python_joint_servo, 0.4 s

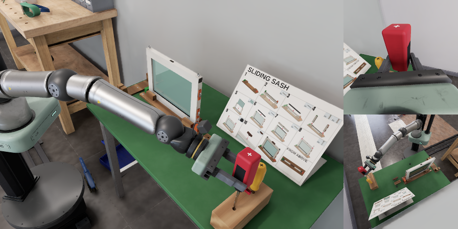R joints 14 68 -10 33 1 5 8, 940 -276 214, 91 -32 -27, -34 -94 1, 51. Torso joints 366. Base. Camera 834 -702 742, -14 76 -63, 98 18 0
arm.servo_j([0.236, 1.185, -0.171, 0.580, 0.022, 0.084, 0.137])
arm.gripper.move(0.051)
torso.move(0.366)
base.move(0.000, 0.000, 0.000)

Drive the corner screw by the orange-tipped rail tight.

arm.servo_j([0.324, 1.004, 0.139, 0.764, -0.058, 0.080, -0.067])
arm.gripper.move(0.041)
